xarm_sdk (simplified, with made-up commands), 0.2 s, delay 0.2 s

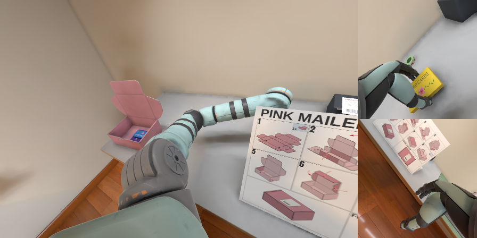R 418 -341 143, 0 0 -100, 64 76 0, 66, tips 13 0 104, 18 78 106, 3 79 105. L 589 402 34, 1 1 -100, -72 -70 -2, 50, tips 13 -7 104, 18 -70 105, 3 -70 105. Base. Head 71 34. Camera 152 84 495, 11 78 -61, 92 -32 -24
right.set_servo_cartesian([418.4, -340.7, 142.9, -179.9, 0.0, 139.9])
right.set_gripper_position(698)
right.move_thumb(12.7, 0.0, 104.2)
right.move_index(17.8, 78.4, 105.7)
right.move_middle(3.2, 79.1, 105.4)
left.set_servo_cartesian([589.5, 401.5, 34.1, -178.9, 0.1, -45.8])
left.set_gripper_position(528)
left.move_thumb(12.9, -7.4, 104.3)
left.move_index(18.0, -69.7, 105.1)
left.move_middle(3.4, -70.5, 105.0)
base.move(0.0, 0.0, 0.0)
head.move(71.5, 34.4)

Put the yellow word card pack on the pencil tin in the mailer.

right.set_servo_cartesian([418.4, -341.0, 142.8, -180.0, 0.0, 139.9])
right.set_gripper_position(699)
right.move_thumb(12.8, -0.2, 104.2)
right.move_index(17.8, 78.6, 105.6)
right.move_middle(3.3, 79.3, 105.4)
left.set_servo_cartesian([589.1, 400.9, 76.6, -178.9, 0.1, -45.8])
left.set_gripper_position(370)
left.move_thumb(13.8, -23.8, 102.4)
left.move_index(17.7, -58.8, 104.1)
left.move_middle(3.5, -64.7, 104.2)
base.move(0.0, -0.1, 0.0)
head.move(71.4, 34.4)
